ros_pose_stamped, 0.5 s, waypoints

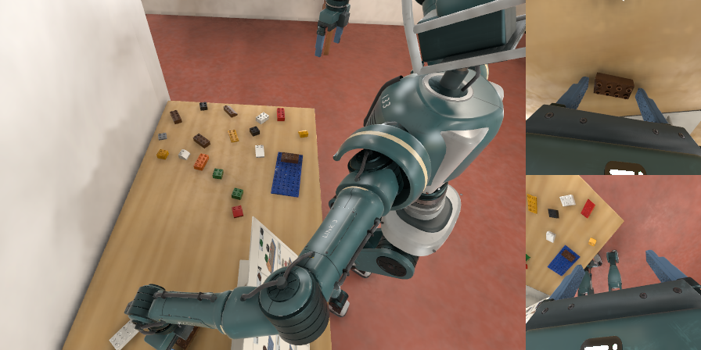R 429 -217 321, 0 0 -100, 0 -100 0, 110. L 214 672 23, -18 -5 -98, 22 -98 1, 84. Base. Camera 5 652 815, 38 -48 -79, -77 -64 2
right_pose: {position: {x: 0.4287, y: -0.2171, z: 0.3209}, orientation: {x: 1.000, y: 0.000, z: 0.000, w: 0.000}}
right_gripper: {position: 0.1100}
left_pose: {position: {x: 0.2144, y: 0.6717, z: 0.0230}, orientation: {x: 0.990, y: 0.110, z: -0.091, w: 0.016}}
left_gripper: {position: 0.0844}
base: {forward: 0.0000, left: 0.0000, turn_left: 0.000}

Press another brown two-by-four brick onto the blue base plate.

right_pose: {position: {x: 0.4287, y: -0.2172, z: 0.3209}, orientation: {x: 1.000, y: 0.000, z: 0.000, w: 0.000}}
left_pose: {position: {x: 0.2146, y: 0.6724, z: 0.0208}, orientation: {x: 0.990, y: 0.107, z: -0.092, w: 0.012}}
left_gripper: {position: 0.0444}
base: {forward: -0.0003, left: -0.0003, turn_left: 0.000}
